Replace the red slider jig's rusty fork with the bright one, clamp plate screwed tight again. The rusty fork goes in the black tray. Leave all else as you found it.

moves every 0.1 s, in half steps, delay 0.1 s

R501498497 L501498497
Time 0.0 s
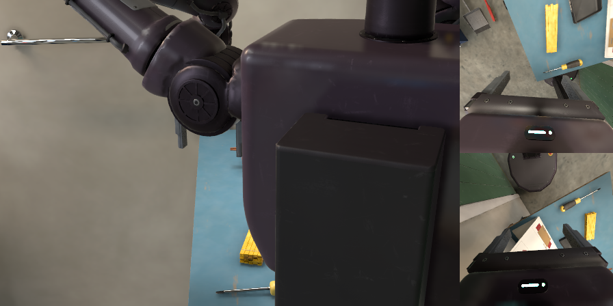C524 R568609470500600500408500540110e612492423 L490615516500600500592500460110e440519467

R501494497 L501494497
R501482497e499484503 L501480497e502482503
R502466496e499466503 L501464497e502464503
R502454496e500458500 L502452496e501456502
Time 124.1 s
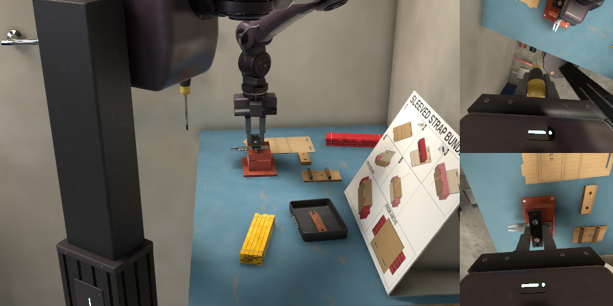C524 R516658630500600500600500502023e552548579 L470613637500600500529500404029e404517652

hold
hold
hold
hold
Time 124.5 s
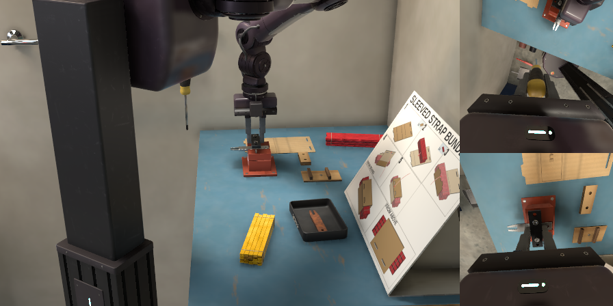C524 R516658630500600500600500502023e552548579 L470614637500600500529500404029e403517652

R501506497
R499514498500502500500
R498516497
R500514496
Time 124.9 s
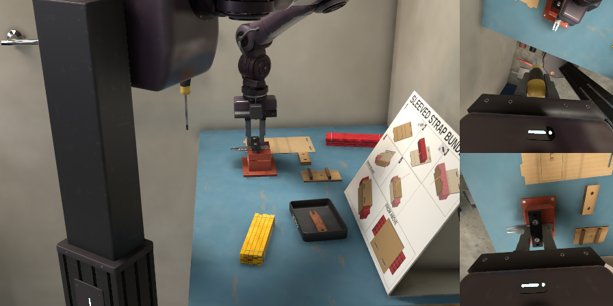C524 R516661630500600500600500502023e552549579 L470613637500600500529500404029e403517652

hold
hold
hold
hold
R501502497500500500515 L516492493500512500500
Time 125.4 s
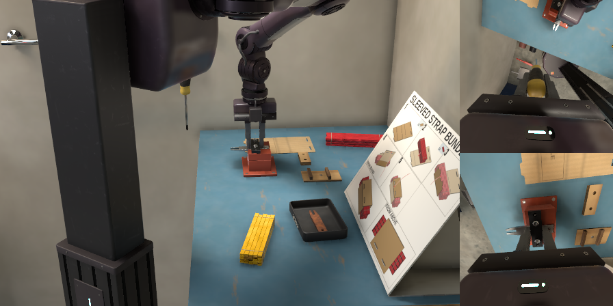C524 R516662630500600500600500502023e551551580 L470613637500600500529500404029e403517652

R501498497 L535486488500524500500
R501478497 L554478484500538500500
R506454494501500502516 L568474481500550500500
R523450484505500509500 L579472476502558499500e582474489
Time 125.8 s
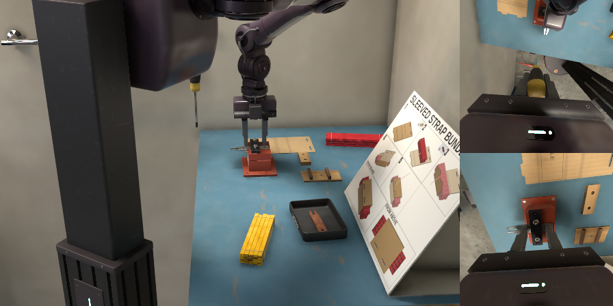C524 R516659630500600500600500502040e552550579 L479610635500600499507499400029e411515652

R543460470510502517500 L586476472502562499500e588474483
R563476458514504524500 L592486471502566499500e592482478
R578490451517504529500 L593498473500566500500e591492474
R576494452516502530500e571498388 L590508475500564500500e591498469
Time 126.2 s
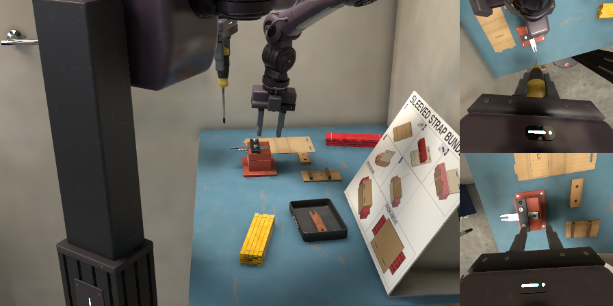C524 R527652624486599509599514500040e567544566 L498607629500600500459500409029e429509649

R564494459514502527500e548498404 L583516479502560499500e586504468
R545496471511502519500 L560526483501546497500e568512474
R525498480507502512500 L532538491499530498500
R508496490 L511538498499514498500
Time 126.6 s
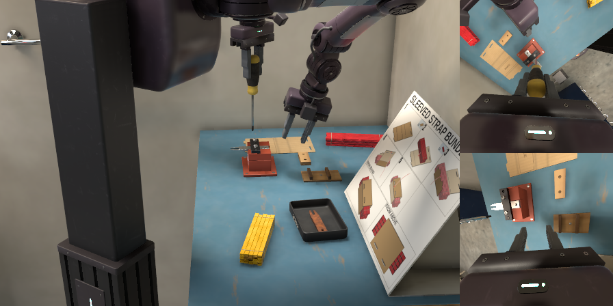C524 R541651615469593519595531501040e579544543 L515612625499600500426499432029e447510642

R499498498 L499532503
L496518500
hold
L498498497
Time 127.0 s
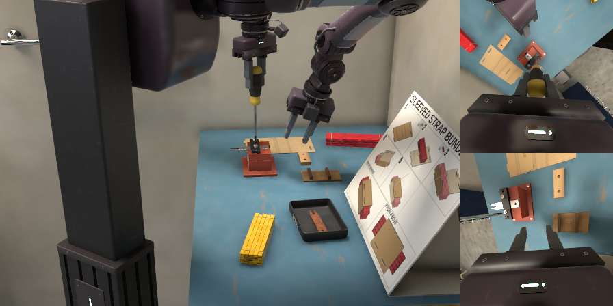C524 R541651615468593520595532501040e579544540 L516618625500600499424499435029e451514641

hold
hold
hold
L494498501
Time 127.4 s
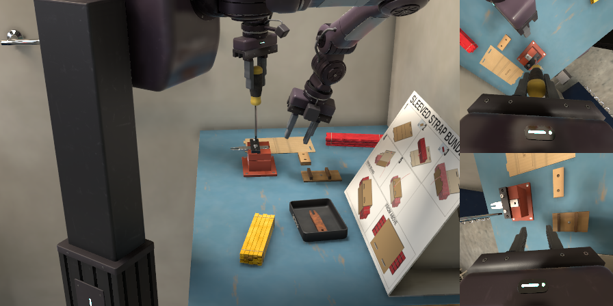C524 R541651615468593520595532501040e580544540 L516618625500600500424500435029e451514641

R494498501 L492498502
R494498501
hold
L497498499
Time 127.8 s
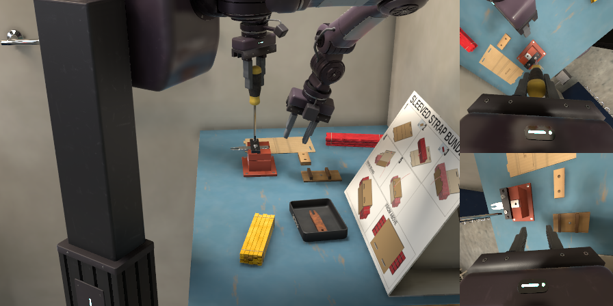C524 R541651615468593520595532501040e579544541 L515618625500600500424500435029e450514642

hold
L497502499
L499510503
L500516504
L499512503
L498506501
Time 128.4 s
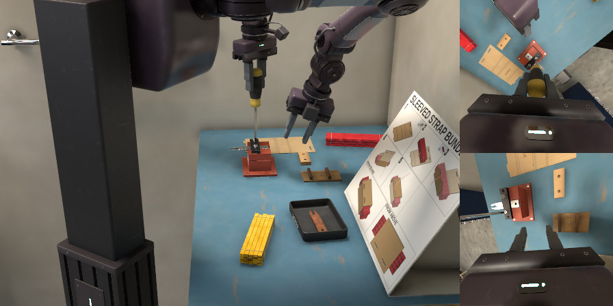C524 R541651615468593520595532501040e579544541 L516620626500600500424499435029e451515642

L497506499
L496508498500510500500
L497506499502538499500
L497504499502568499500e509484488
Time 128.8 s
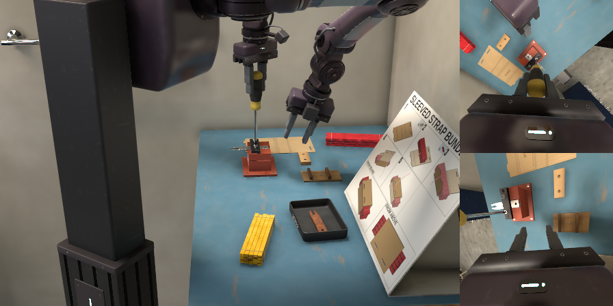C524 R541651615468593520595532501040e579544541 L516621626499600499422499437029e452516642

L497504499502592499500
L497504499502610499500e512470477
L496504500502616499500
L496504500501618497500e514470473
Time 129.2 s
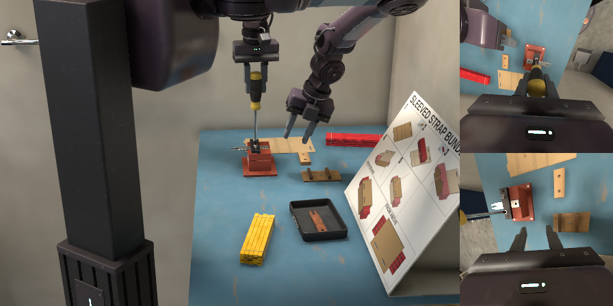C524 R541651615468593520595532501040e579544541 L516621626499600500400499499029e454511638

L497504499502618499500
L497506499502618499500
L497506499502618499500e510490485
L497506499502618499500e505502497
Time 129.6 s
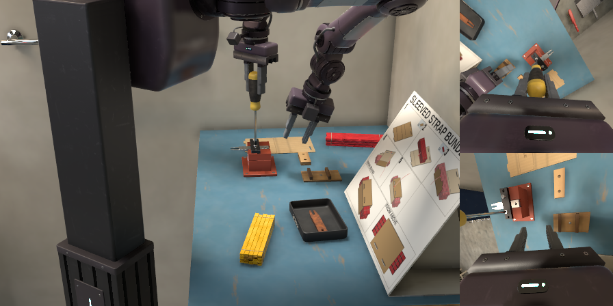C524 R541651615468593520595532501040e579544541 L516621626499600500437500578029e456504632

L496506500499618498500e503504501
L497506502499618498500e501506502
L496506500501618497500e504504500
L497506499502618499500e504504500
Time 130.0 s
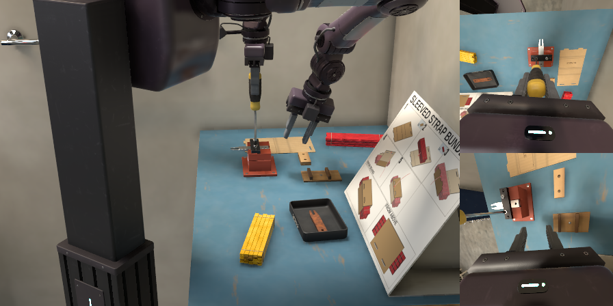C524 R541651615468593520595532501040e579544541 L516621626500600500522500598029e457503631

L497506499502618499500e504508502
L497506499502612499500e501510506
L496506500499594498500e497516514
L497504502499570498500e495522519
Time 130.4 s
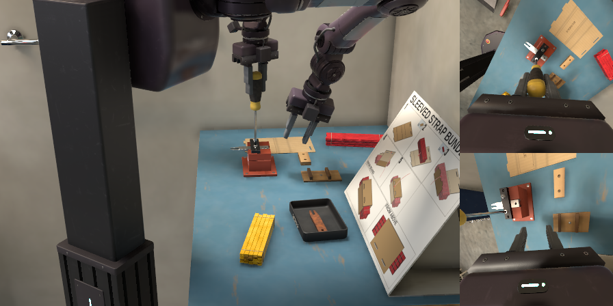C524 R541651615468593520595532501040e579544541 L516622626500600500589500545029e457503631

L497504499501536497500
L497504499501512497500
hold
hold
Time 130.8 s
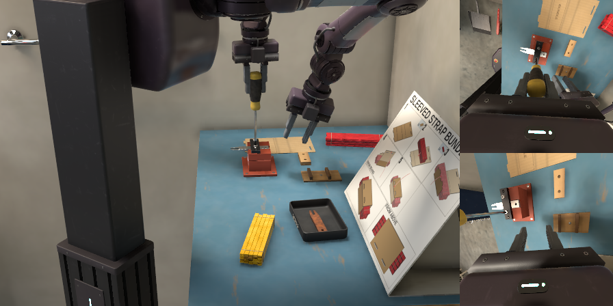C524 R541651615468593520595532501040e579544541 L516622626500600500599500514029e456505633

hold
L497496499502492499500
L497488499502480499500
L497488502499454498500
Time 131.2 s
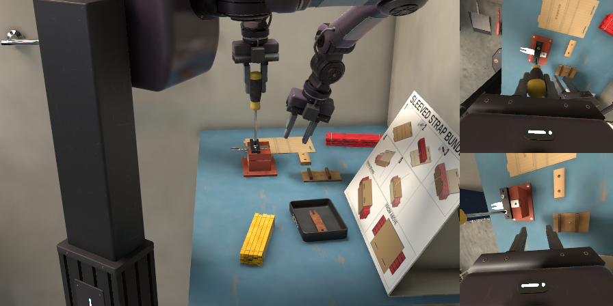C524 R541651615468593520595532501040e579544541 L516621626500600500599500516029e456505633

L496494500499426498500
L496498498500404500500
L496498498500390500500
L497498499500386500500
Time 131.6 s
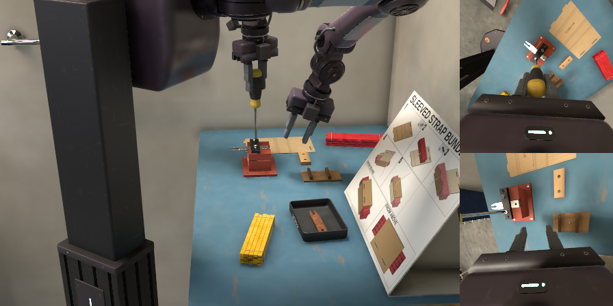C524 R541651615468593520595532501040e579544541 L516620626500600500577500564029e453508637

L497498499500384500500
L497498499500384500500
L497500499500386500500
L497500499500384500500e497528511
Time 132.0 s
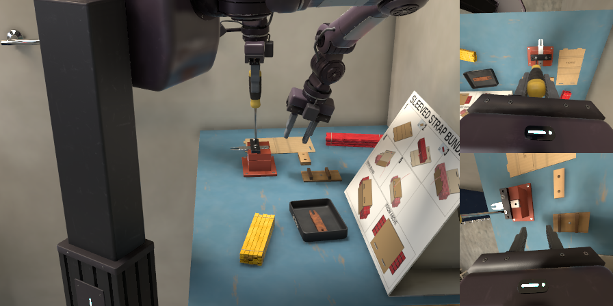C524 R541651615468593520595532501040e579544541 L516620626500600500498500600029e451516642

L496498498500384500500
L496498498502384499500
L496498498500384500500e500526507
L496498500500384500500e503508501
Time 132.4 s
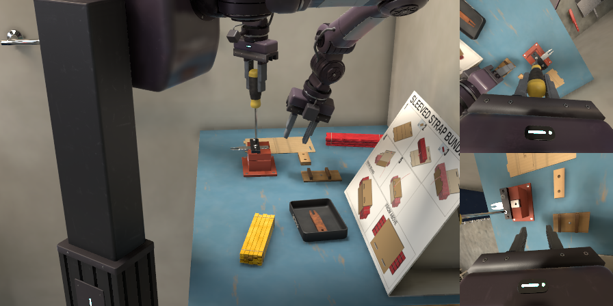C524 R541651615468593520595532501040e579544541 L516620626500600500421500561029e450523645

L497498499500384500500e505498497
L496498498500384500500e504506500
L496498498500384500500e503502498
L496500500500384500500e502502499
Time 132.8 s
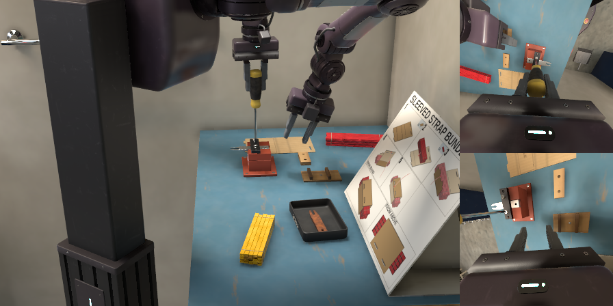C524 R541651615468593520595532501040e579544541 L516620626500600500403500476029e450524646

L497498499500384500500e502500499
L496498498500384500500e501506502
L496498498500384500500e502500499
L497498499499388498500e500502500
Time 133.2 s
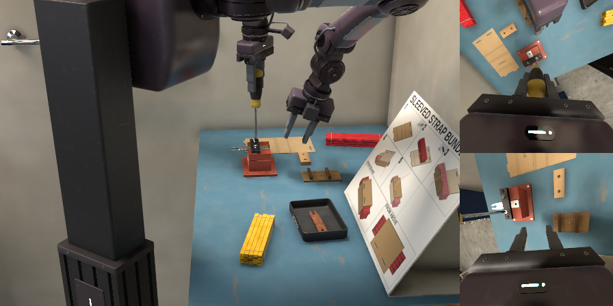C524 R541651615468593520595532501040e579544541 L516620626499600500458500409029e450524646

L497498499499402498500e502498499
L496498498500442500500
L496498498500482500500
hold
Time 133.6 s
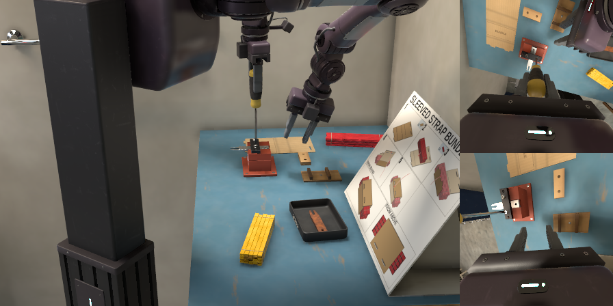C524 R541651615468593520595532501040e579544541 L516620626500600500525500403029e450524645

hold
L495502499500500500500
L495504499
L495508499
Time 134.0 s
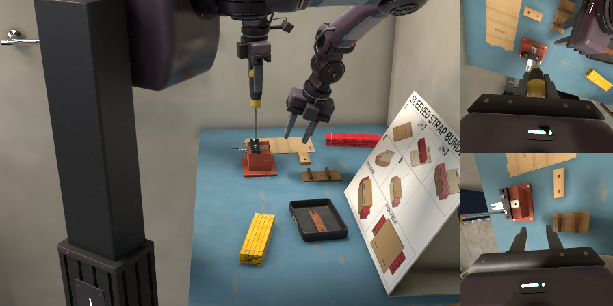C524 R541651615468593520595532501040e579544541 L516620626500600500526500403029e450524646

L496510500500506500500
L497506499500542500500
L497504499500584500500e510480489
L496504500500606500500
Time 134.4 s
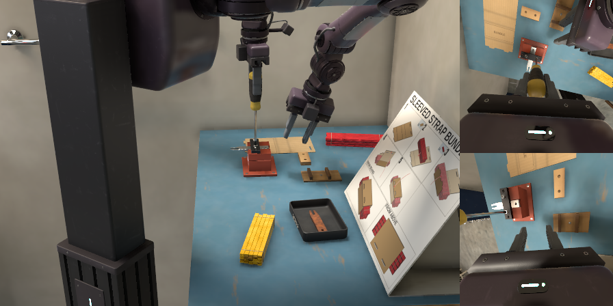C524 R541651615468593520595532501040e579544541 L516622626500600500512500401029e450524645

L495504499500614500500e510470485
L495504499500618500500
L496504498500618500500e514472480
L495504499500618500500
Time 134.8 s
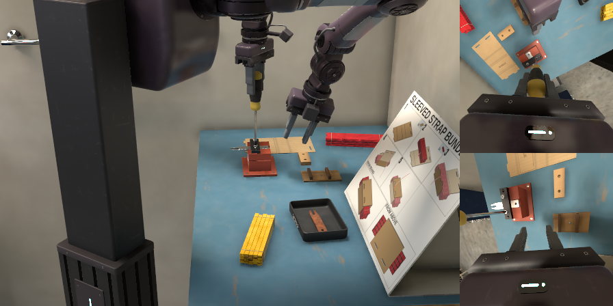C524 R541651615468593520595532501040e579544541 L516622626500600499434499425029e452517642

L495504499502618499500e515468475
L495504499500618500500
L497504499501618502500
L496506498501618502500e519472470
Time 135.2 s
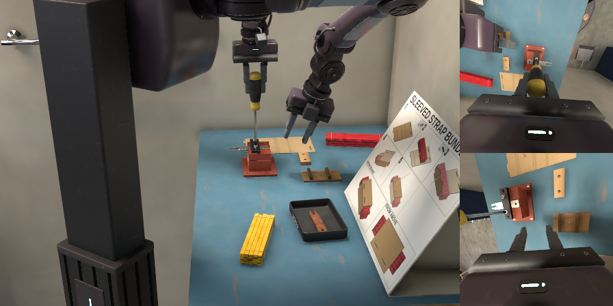C524 R541651615468593520595532501040e579544541 L516622626500600500400500505029e454509637

L495506499500618500500
L495506499500618500500e510486482
L496506500500616500500e507498491
L496506500500618500500e503504498
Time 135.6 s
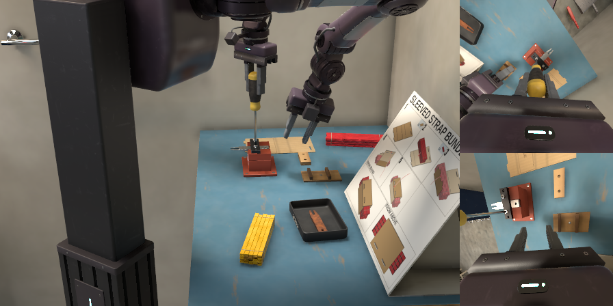C524 R541651615468593520595532501040e579544541 L516622626500600500442500582029e456504632

L496506500500618500500e503502498
L496506500502618499500e504502500
L495506499502618499500e502506503
L496506500500618500500e503506501
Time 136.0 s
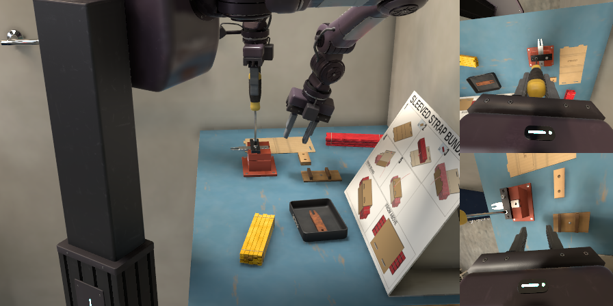C524 R541651615468593520595532501040e579544541 L516622626500600500528500596029e457503631

L497506502500616500500e504504500
L496506500500612500500e500514512
L496506500500598500500e494526522
L496506500500560500500
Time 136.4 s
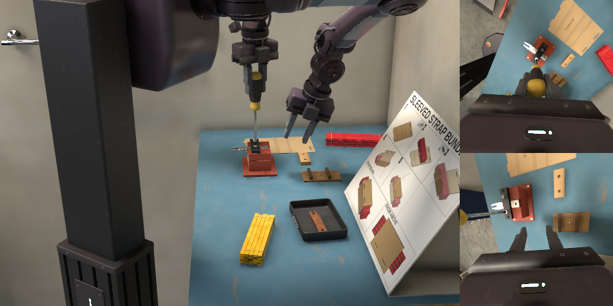C524 R541651615468593520595532501040e579544541 L516622626500600500592500540029e456503632

Le499512510
hold
hold
L496496500500494500500
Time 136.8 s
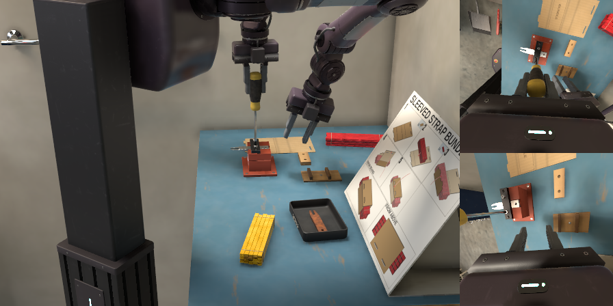C524 R541651615468593520595532501040e579544541 L516622626500600500599500515029e455506634

L496490500500482500500
L497488499500454500500
L496494498502426499500
L495498499502404499500
